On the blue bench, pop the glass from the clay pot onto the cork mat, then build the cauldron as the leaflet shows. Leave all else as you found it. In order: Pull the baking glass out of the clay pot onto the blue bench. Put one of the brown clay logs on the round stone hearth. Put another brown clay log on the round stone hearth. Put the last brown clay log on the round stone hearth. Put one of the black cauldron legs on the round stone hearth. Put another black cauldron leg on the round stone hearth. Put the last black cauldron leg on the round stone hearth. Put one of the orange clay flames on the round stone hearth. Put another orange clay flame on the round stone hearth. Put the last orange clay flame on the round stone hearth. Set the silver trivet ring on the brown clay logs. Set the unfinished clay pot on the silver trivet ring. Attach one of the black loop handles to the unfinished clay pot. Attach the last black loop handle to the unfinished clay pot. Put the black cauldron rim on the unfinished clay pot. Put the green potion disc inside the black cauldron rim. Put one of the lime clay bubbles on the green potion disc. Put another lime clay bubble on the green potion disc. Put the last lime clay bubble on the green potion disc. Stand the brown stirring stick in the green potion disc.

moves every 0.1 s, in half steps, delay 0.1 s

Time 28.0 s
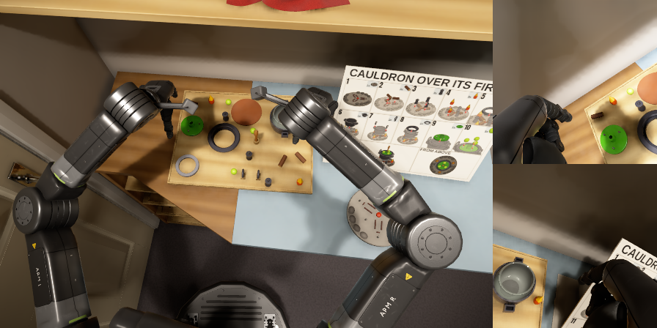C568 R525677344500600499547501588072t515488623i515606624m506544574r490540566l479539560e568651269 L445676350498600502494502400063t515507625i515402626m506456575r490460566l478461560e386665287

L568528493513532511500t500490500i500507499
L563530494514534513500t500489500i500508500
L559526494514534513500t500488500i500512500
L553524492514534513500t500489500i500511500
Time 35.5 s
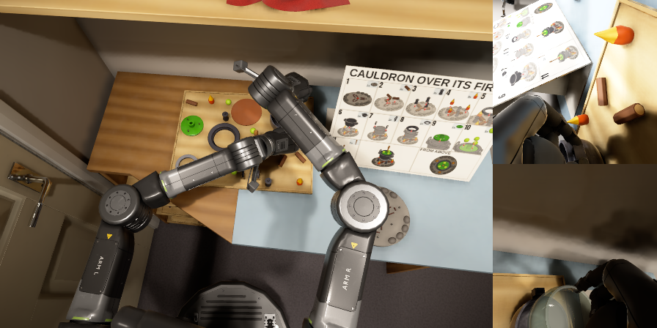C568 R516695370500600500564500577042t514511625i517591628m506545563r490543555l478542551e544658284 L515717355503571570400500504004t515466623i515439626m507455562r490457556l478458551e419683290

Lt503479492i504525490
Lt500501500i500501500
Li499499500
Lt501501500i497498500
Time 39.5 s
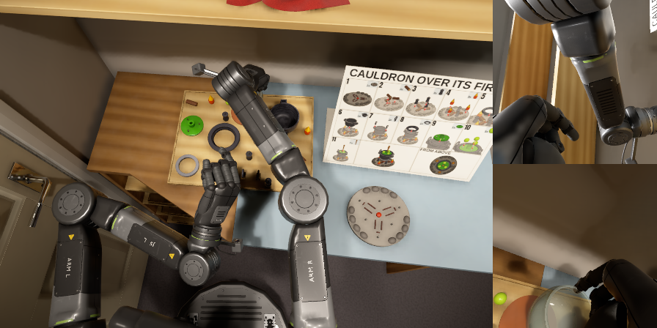C568 R487704382500600499538501592043t517510625i517591628m506545563r490543555l478542550e515666289 L472660312472501596430568479022t515479624i515428625m507457574r490460566l478461560e397677290

R496524500502494499500
R499508498 L501498497502500499500
hold
L499498498500500500500
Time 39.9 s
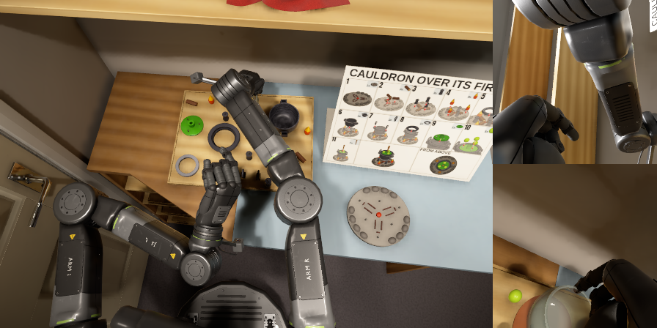C568 R486709383501600500535500594043t517510625i517591628m506545563r490543555l478542551e515668290 L473660312472500596430568479022t515479624i515428625m507457574r490460566l478461560e397677290

L501498497
hold
hold
hold
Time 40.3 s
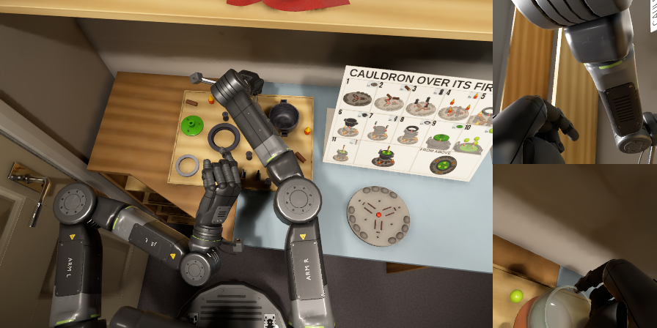C568 R485709383501600500535500594043t517510625i517591628m506545563r490543555l478542550e515668290 L473660312472500596430568479022t515479624i515428625m507457574r490460566l478461560e397677290

R502496496 L502498499
hold
hold
R500496496
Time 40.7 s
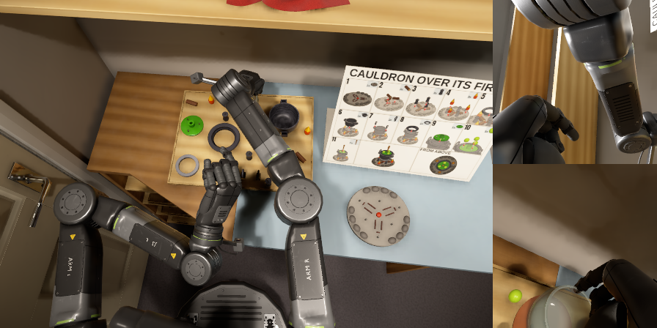C568 R486709383501600500535500594043t517510625i517591628m506545563r490543555l478542551e516668290 L473660313472500596430568479022t515479624i515428625m507457574r490460566l478461560e397677290

hold
hold
R502500496501500502500e501496502
R502506496
R502508496
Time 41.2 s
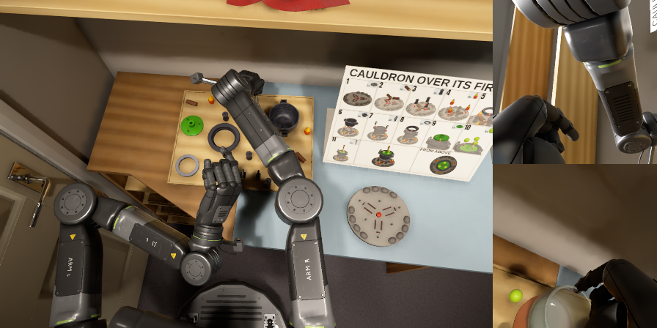C568 R486710382500600500535500594043t517510625i517591628m506545563r490543555l478542551e517668290 L473660313472500596430568479022t515479624i515428625m507457574r490460566l478461560e397677290

R501510495
R500508496
R501506497t502524496i500478500
Rt499500500i500499500
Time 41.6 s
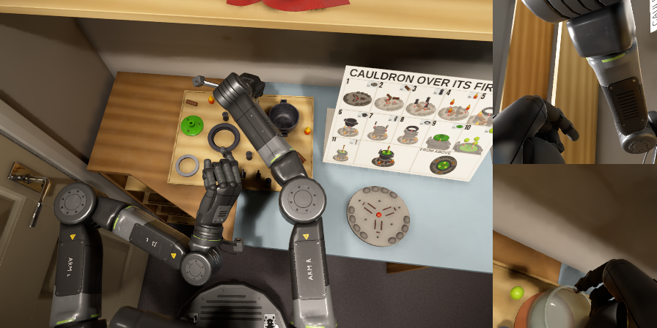C568 R486712382500600500535500594043t517510625i517591628m506545563r490543555l478542551e518669290 L473660313472500596430568479022t515479624i515428625m507457574r490460566l478461560e397677290

R501498497t500499500i500501500
Rt500499500i501501500
Rt500499500i500501500
Rt500498500i500501500
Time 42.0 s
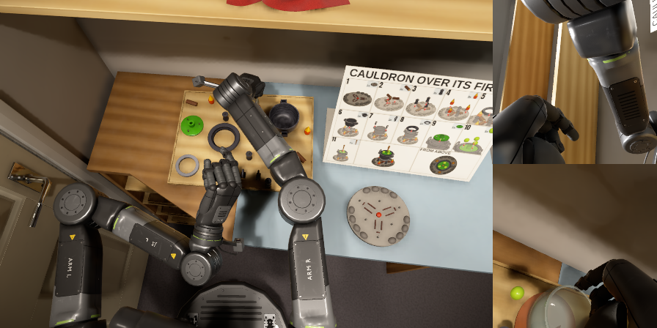C568 R486712382500600500535500594047t517508625i517594627m506545563r490543555l478542551e517669290 L473660313472500596430568479022t515479624i515428625m507457574r490460566l478461560e397677290

Rt499490499i499506498m500499504r500498504l500499503
Rt499487499i499509497m500498507r500499503
Rt499489499i499509497m500498507r500498507l501498506
Rt499495500m500500506r500499504l501499503
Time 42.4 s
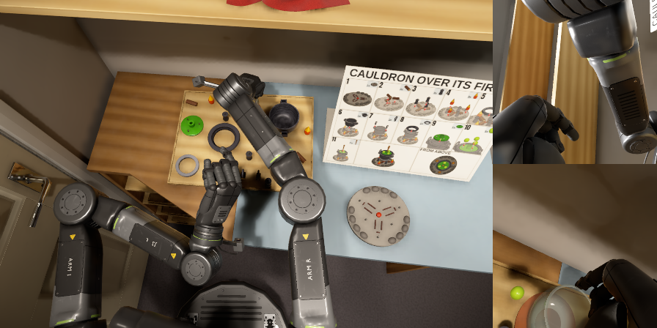C568 R486713382500600500535500594059t516497624i516599626m506543568r490542559l478540553e518669290 L473660313472500596430568479022t515479624i515428625m507457574r490460566l478461560e397677290

Rm500501504 L496500500499500498500
Rm500501503r500500502l500500502 L488504507498500492500
L474510515496500481500
Ri500502499r500500502 L461516525493500472500e464548490
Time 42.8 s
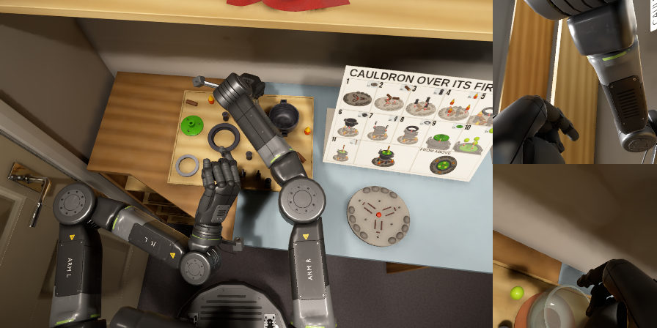C568 R486712382500600500535500594064t515494624i516602625m506544574r490541563l478539557e518669290 L471661314472503596433571478022t515479624i515428625m507457574r490460566l478461560e394679290

Ri500501500r500500502l500500502 L446524531492500466500e452564484
Ri499500500 L433532536493498460500e443572477
Ri499500500r500500502l501500501 L418542538495494455500e435580468
Ri500497500 L406548538495492452500e430584455
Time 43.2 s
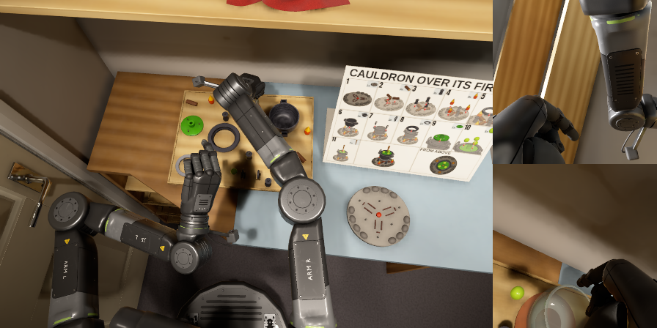C568 R486713382500600500535500594064t515494624i515602625m506544574r490541565l478539559e518669290 L459668321474516595454585473022t515479624i515428625m507457574r490460566l478461560e383694285

L396554532498492453500e425584442
Ri500499500 L389560525502490455500e422580432
L385562518504488459500e425572421
L387562508507488464500e427560413
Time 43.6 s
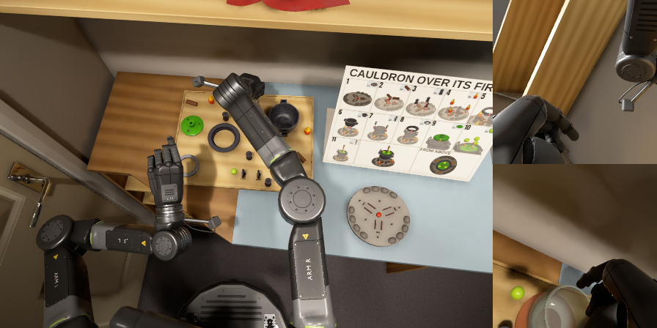C568 R486713382500600500535500594063t515494624i515599625m506544574r490541566l479539559e518669290 L439679328475526593483594470022t515479624i515428625m507457574r490460566l478461560e370707275

L391558496508490470500e429548409
L400552486509490476500e437536411
R494496497 L499496498501500497500 B500500500
hold
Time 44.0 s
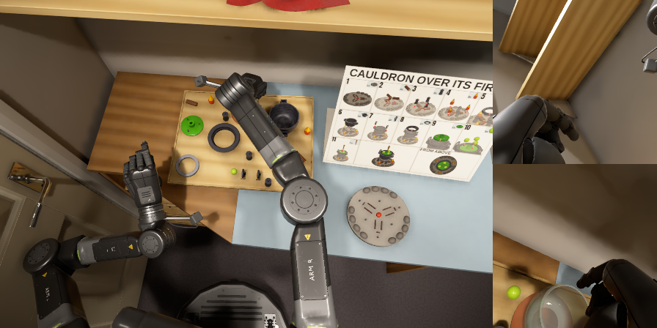C568 R487712382500600500535500594063t515494624i515599625m506544574r490541566l479539559e518669290 L425687329475527593500596472022t515479624i515428625m507457574r490460566l478461560e361715264

L501498497500502500500
hold
R501498497 L499498498
hold
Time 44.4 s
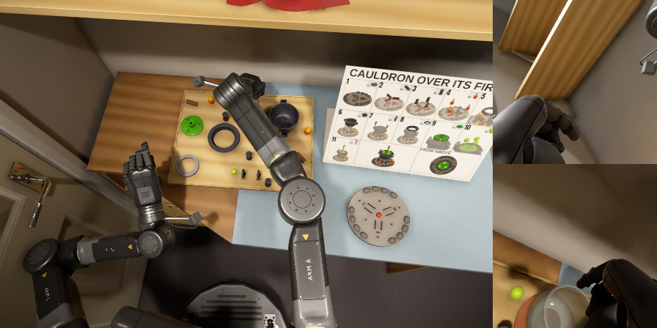C568 R486712382500600500535500594063t515494624i515599625m506544574r490541566l479539559e517669290 L425688329476528593501596472022t515479624i515428625m507457574r490460566l478461560e360715264

Le514530488
Le526562473
Le536576466
L503496498e541574463
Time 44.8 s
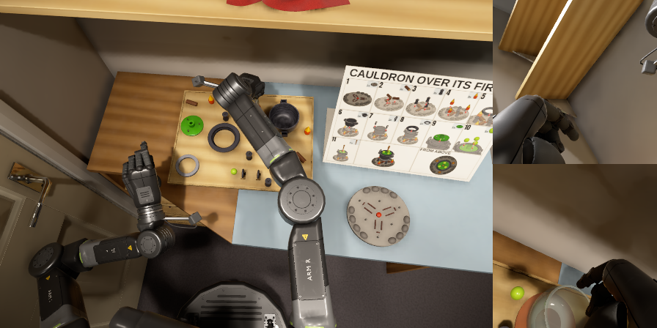C568 R486712382500600500535500594063t515494624i515599625m506544574r490541566l479539559e517669290 L425688329476528593501596472022t515479624i515428625m507457574r490460566l478461560e363722261

Le550574459
Le556572456
Le562568455
Le568564454
